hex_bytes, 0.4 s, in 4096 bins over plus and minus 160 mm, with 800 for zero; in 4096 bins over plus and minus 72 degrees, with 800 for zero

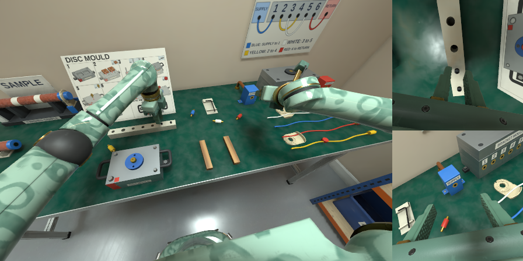R 289 314 438, 15 56 81, 98 2 -19, 77. L -166 423 409, 0 100 0, 13 0 99, 22. Base. Head -12 51. Camera 487, 0 78 63, 100 0 0

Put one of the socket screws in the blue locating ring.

8008008008008008004C08037FF8C2800800800CD2800800800800800
